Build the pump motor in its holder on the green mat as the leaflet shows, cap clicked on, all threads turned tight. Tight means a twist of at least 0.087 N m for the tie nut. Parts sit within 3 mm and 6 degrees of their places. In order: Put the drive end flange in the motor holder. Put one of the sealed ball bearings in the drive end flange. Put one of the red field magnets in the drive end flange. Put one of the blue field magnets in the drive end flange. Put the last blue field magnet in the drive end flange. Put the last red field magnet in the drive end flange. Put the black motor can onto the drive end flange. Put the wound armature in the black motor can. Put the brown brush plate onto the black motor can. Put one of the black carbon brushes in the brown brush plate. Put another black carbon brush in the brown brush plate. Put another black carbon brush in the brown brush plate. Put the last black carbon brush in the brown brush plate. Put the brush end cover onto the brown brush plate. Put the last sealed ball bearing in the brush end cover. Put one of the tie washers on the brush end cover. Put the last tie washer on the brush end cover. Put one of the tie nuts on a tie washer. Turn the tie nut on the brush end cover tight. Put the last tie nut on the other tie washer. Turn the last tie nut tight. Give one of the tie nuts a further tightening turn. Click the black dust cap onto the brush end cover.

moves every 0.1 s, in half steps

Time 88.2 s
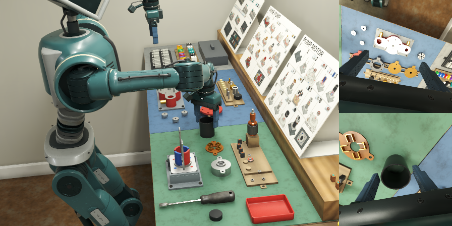C527 R518698622499600500425499566072e503618552 L472635707501600501485499599110e402584736

hold
hold
R501500502500500500495
hold
R500500500
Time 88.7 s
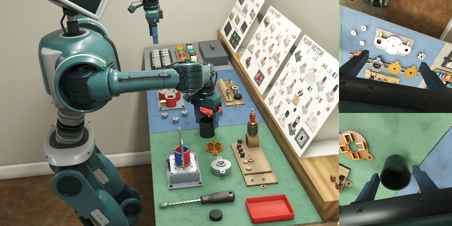C527 R518699622499600500425499566072e503618553 L472635707501600501485499599110e402584736

hold
hold
hold
R500500500500500500495
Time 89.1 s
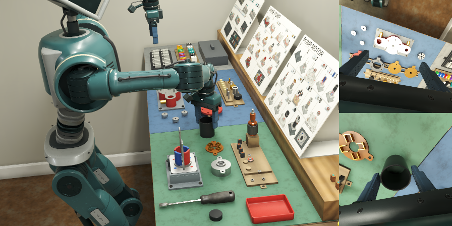C527 R518699622499600500425499566067e503618553 L472635707501600501485499599110e402584736

hold
R500500500500500500495
hold
R500500500500500500495
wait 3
R500494500
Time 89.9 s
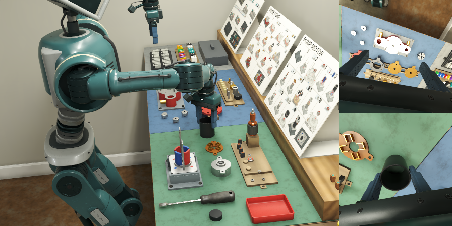C527 R518699622499600500425499566057e503618553 L472635707501600501485499599110e402584736

R500486500e500488500
R500470500e499478498
R499452496e498466494
R495442485500498500500e497466480
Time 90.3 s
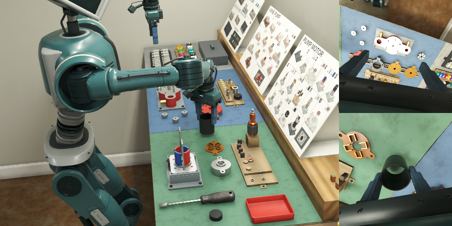C527 R518694622499600500425499566057e502614552 L472635707501600501485500599110e402584735

R487438469500496500500
R479442448500494500500
R472442429500492500500
R469438420500490500500
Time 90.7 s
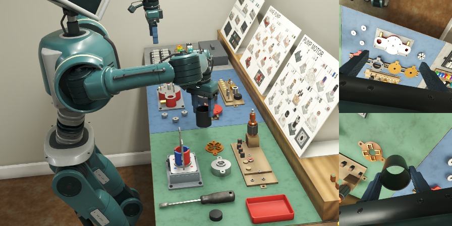C527 R514681612500600501422499562057e500607540 L473635707501600501485500599110e402584735

R466436419498490501500
R466438419498490501500e464462419
R466438419498490501500
R467438416500490500500
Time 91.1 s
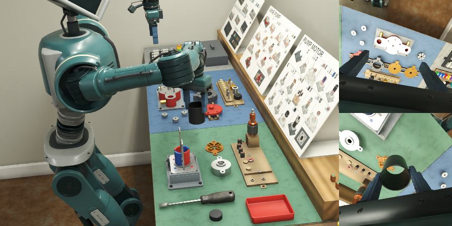C527 R507668595500600500418500557057e493600522 L472635707501600501485500599110e402584736

R467436416500490500500
R467442416499490503500
R469450420499490503500
R469466420498490501500
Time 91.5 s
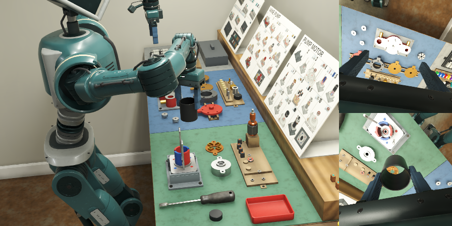C527 R501656578499600500414499551057e481599505 L472635707501600501485500599110e402584736

R467482416500490500500
R469498422500492500500e434524435
R475508437500494500500e444522450
R484524457498494501500e463522469
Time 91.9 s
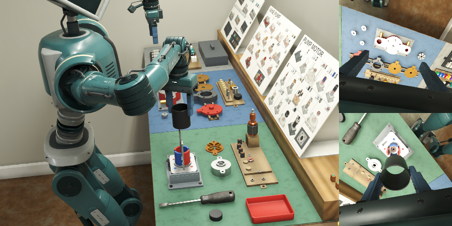C527 R494654562500600501411500545057e468603491 L472635707501600501485499599110e402584735

R492544477e481520483
R497560491
R501566497
R500558500
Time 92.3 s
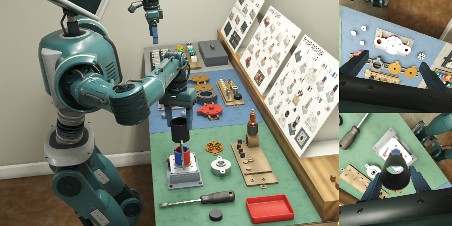C527 R493666559499600500410500544057e466608489 L472635707501600501485500599110e402584735

R500540500
R500520500
hold
hold
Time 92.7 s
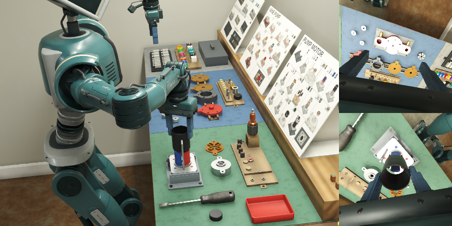C527 R493672559499600500410500544057e466610489 L472635707501600501485499599110e402584735

R501498502
hold
R500500500
R500502500
R500506500
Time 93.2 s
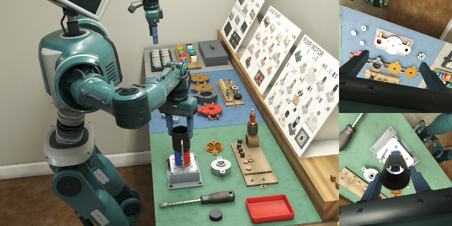C527 R493672559500600500410500544057e467610489 L472635707501600501485499599110e402584735

R500512500
R500512500
R500510500
R500506500
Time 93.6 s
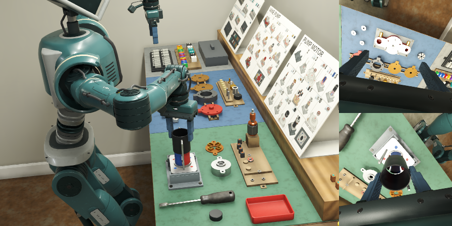C527 R493675559500600500410500544057e467611489 L472635707501600501485499599110e402584735

hold
R500500500
hold
hold
R498502501
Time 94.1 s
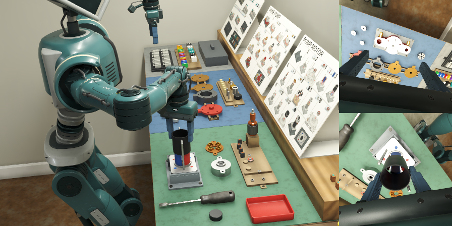C527 R493675559500600500410500544057e467611489 L472635707501600501485499599110e402584735

R498508501
R500516500
R500522500
R500526500
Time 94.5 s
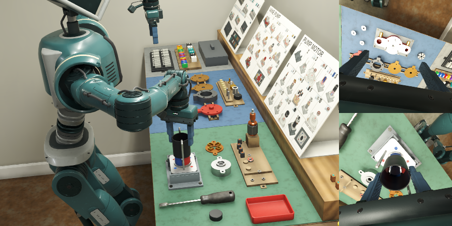C527 R493679559499600500410500544057e467612489 L472635707501600501485499599110e402584735

R500530500
R500526500
R500520500
R500514500
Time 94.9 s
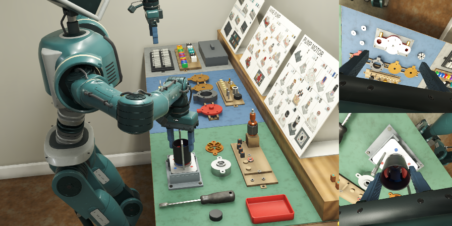C527 R493685559500600500410500544057e468614489 L472635707501600501485499599110e402584735

R500510500
hold
R500500500
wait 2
R500500500500500500510
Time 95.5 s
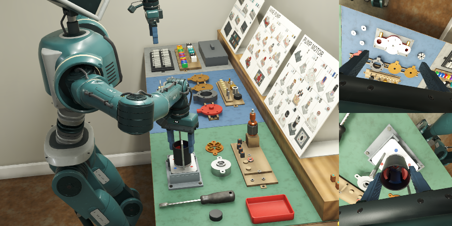C527 R493686559499600500410499544057e468614489 L472635707501600501485499599110e402584735

hold
hold
hold
R500496500
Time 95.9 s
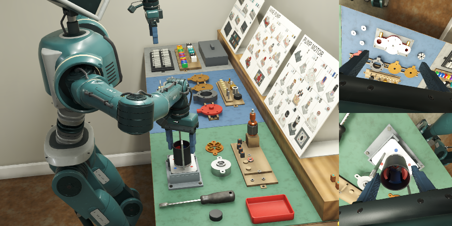C527 R493686559499600500410499544067e468615489 L472635707501600501485499599110e402584735

R500486500
R500468500
R498446501
R506430504e495470498
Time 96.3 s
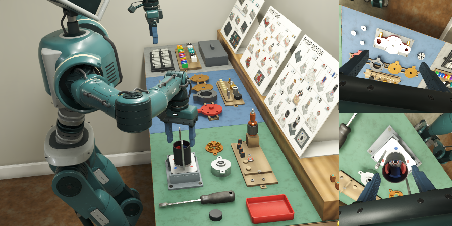C527 R493677559500600500410500544067e467613489 L472635707501600501485499599110e402584735

R516422509
R528430518500500500465
R538452522
R553476530
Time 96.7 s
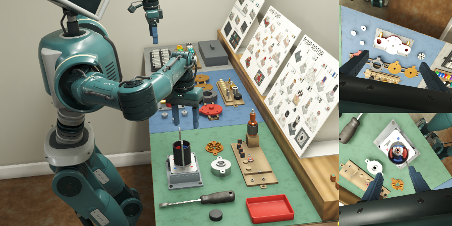C527 R500665563500600500410500544051e470607492 L472635707501600501485499599110e402584735

R572490540
R586498550e560482559
R594500553e561484567
R596500553e558490573
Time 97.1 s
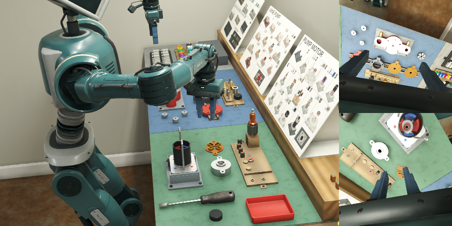C527 R518664573499600500410499544032e482603504 L472635707501600501485499599110e402584735

R596500553e555498576
R596502554e550498580
R596502554
R598500552
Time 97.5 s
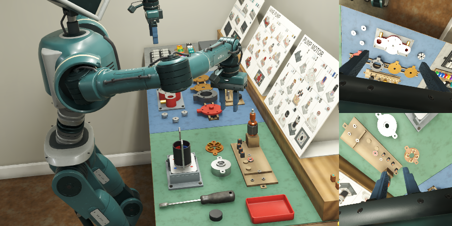C527 R538664584499600500410499544032e493603521 L472635707501600501485499599110e402584735

R596500553
R585506548
R571512538
R552518526
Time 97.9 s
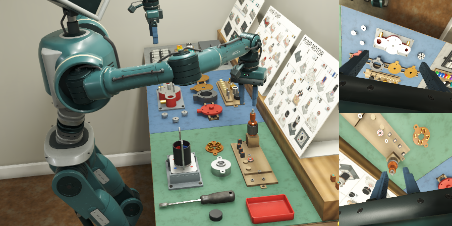C527 R554666593499600500410499544032e500606539 L472635707501600501485499599110e402584735

R531520514
R515516505
hold
hold
hold
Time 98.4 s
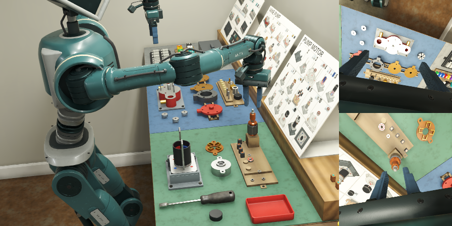C527 R557669595500600500410500544032e501609544 L472635707501600501485499599110e402584735

R500506500e501496502
R500514500
R500528500
R499538498
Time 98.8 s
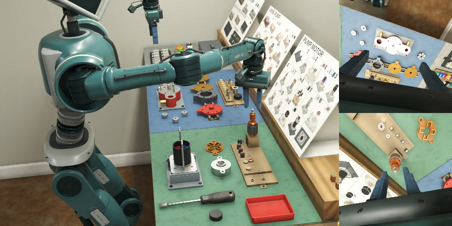C527 R557672595500600500410500544032e501609544 L472635707501600501485499599110e402584735

R499544498
R500542500
R500532500
R502520499
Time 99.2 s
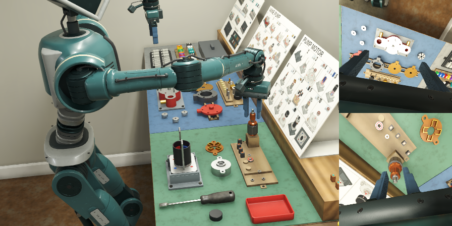C527 R557680595500600500410500544032e502614544 L472635707501600501485499599110e402584735

R500510500
hold
hold
R500498500500500500494
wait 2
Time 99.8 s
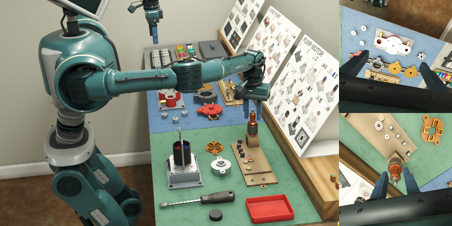C527 R557681595500600500410500544032e502614544 L472635707501600501485499599110e402584735

hold
hold
hold
R500500500500500500494
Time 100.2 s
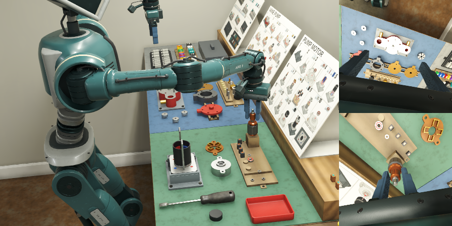C527 R557681595500600500410500544022e502614544 L472635707501600501485499599110e402584735

hold
R500500500500500500494
hold
R500500500500500500494
R500492500
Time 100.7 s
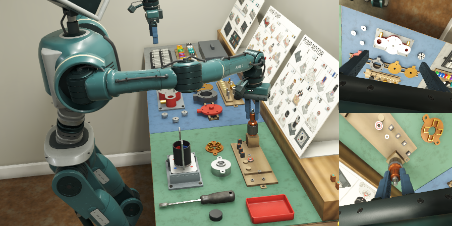C527 R557681595500600500410500544019e502614544 L472635707501600501485499599110e402584735

R500482500
R501470502
R500462500
R500458500e498476501
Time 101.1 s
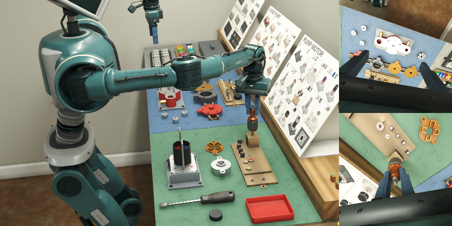C527 R557675595500600500410500544019e502612544 L473635707501600501485499599110e402584735

R500458500e499476503
R496458499e497476499
R492458496e494476489
R478460487
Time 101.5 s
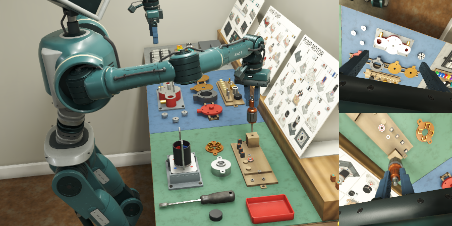C527 R556667594500600500410500544019e501607543 L473635707501600501485499599110e402584735

R462464478
R442470468
R426472459
R415474452e467480414
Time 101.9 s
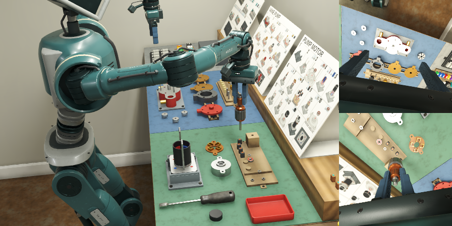C527 R543661587500600500410500544019e497603530 L473635707501600501485500599110e402584736

R411472449e459476417
R409472450e457482422
R409472450e453490423
R409470450e451494429
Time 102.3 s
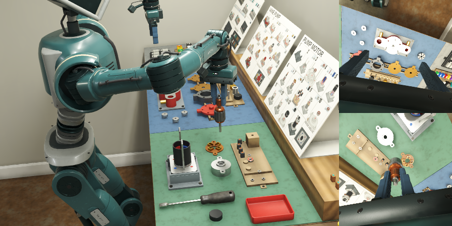C527 R525655576500600500410500544019e488600513 L473635707501600501485500599110e402584736

R409472448e446494432
R409472450e442496434
R409474450
R415478452
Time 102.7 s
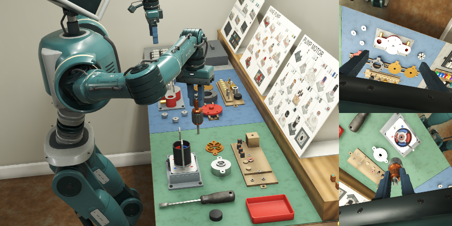C527 R506650566500600500410500544019e476599499 L472635707501600501485500599110e402584735

R422486456
R439500467
R458512477
R476518487
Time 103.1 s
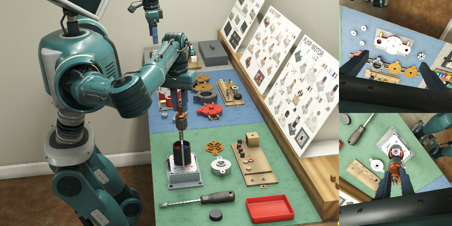C527 R494651559500600500410500544019e467603490 L472635707501600501485500599110e402584735

R489518493
R497510497
hold
hold
R501502502
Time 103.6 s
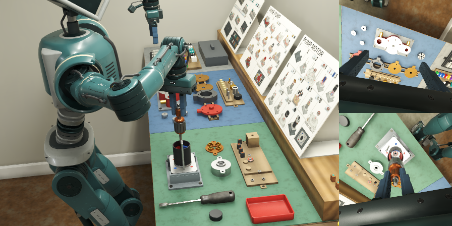C527 R494653559500600500410500544019e465605489 L472635707501600501485499599110e402584735

R501508502
R500514500
R500520500
R498530501
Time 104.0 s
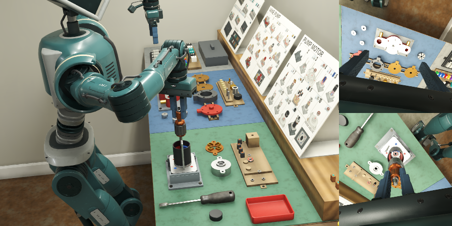C527 R494656559500600500410500544019e466606489 L472635707501600501485499599110e402584735

R498538501e499508496
R500544500e499508496
R500546500
R500540500
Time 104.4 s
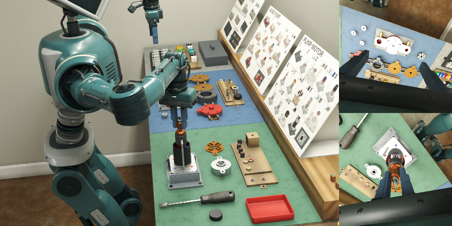C527 R493665559500600500410500544019e466608489 L472635707501600501485499599110e402584735

R500530500
R500520500
R498512501
R500508500
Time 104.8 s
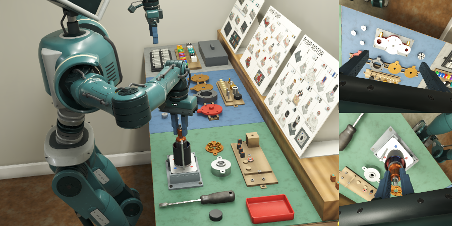C527 R493671559500600500410500544019e466610489 L473635707501600501485499599110e402584735

R500504500
R500502500
hold
hold
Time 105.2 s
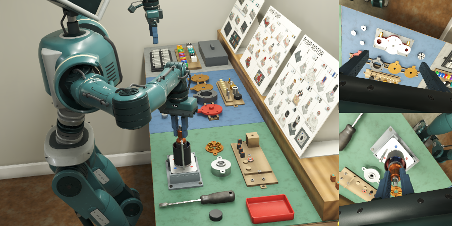C527 R493672559500600500410500544019e467610489 L472635707501600501485499599110e402584735

hold
R500500500
R500506500
R498512501
R498516501
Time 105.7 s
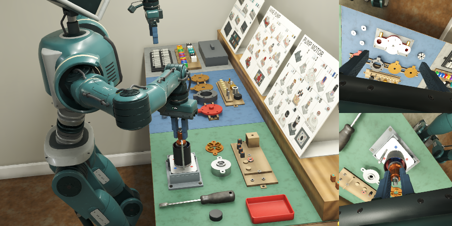C527 R493674559500600500410500544019e467611489 L473635707501600501485499599110e402584735

R500522500
R500526500
R500520500
R500512500
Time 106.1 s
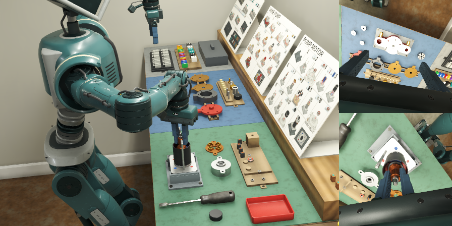C527 R493679559500600500410500544019e467612489 L473635707501600501485499599110e402584735

hold
hold
hold
R500502500502500499510
hold
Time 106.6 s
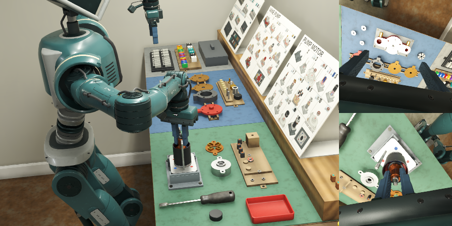C527 R493679559500600501410500544024e467613489 L472635707501600501485499599110e402584735

hold
hold
R500494500
R500486500
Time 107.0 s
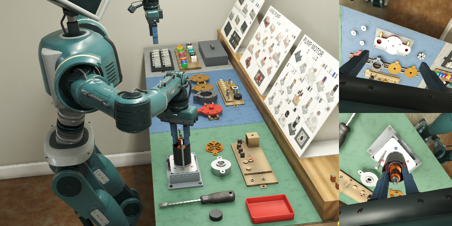C527 R493679559500600501410500544029e467613489 L472635707501600501485499599110e402584735

R500468500
R500448500
R505440507500502500500e502472506
R511444517498506501500
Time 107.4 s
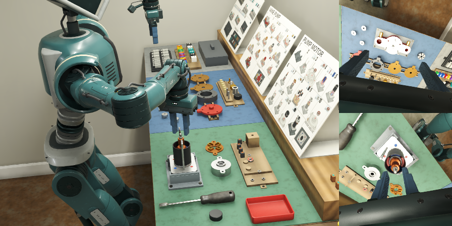C527 R494668560500600501411500545029e466610489 L472635707501600501485499599110e402584735

R524460532498508501535
R539480548500512500500
R546506556500516500500
R544530556500516500500
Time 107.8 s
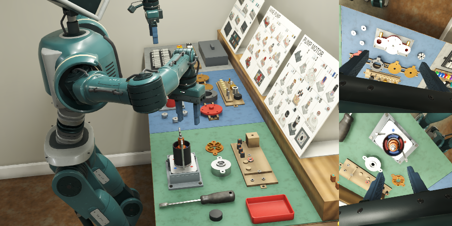C527 R502666570500600500415500553054e476604497 L472635707501600501485499599110e402584735

R543552555500516500500
R546568556500516500500
R547576560500516500500e556520567
R548578561502516499500e551522569
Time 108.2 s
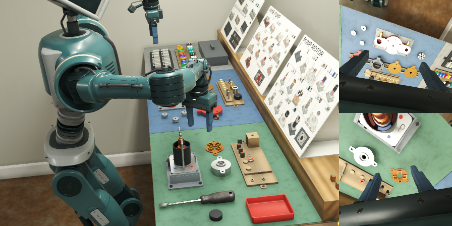C527 R511680582499600500422499563064e488607510 L472635707501600501485499599110e402584735

R547578560502516499500
R548578557502516499500
R544572552500516500500
R534566541499512498500
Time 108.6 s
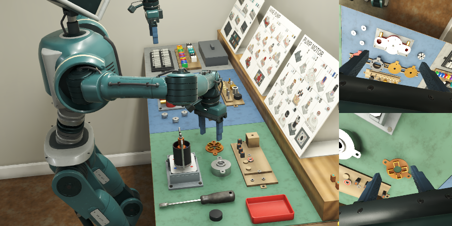C527 R520696593499600500430499571064e497615525 L473635707501600501485499599110e402584735

R522554526501508497500
R511538513
R504520505
R500508500
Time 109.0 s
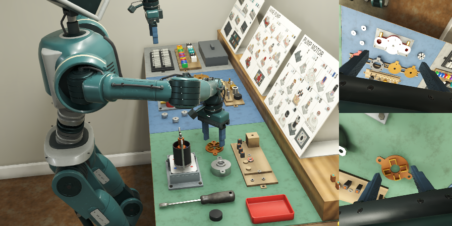C527 R522703596499600500431499573064e499620530 L472635707501600501485499599110e402584735

hold
hold
R500500500
R500502500
R500506500
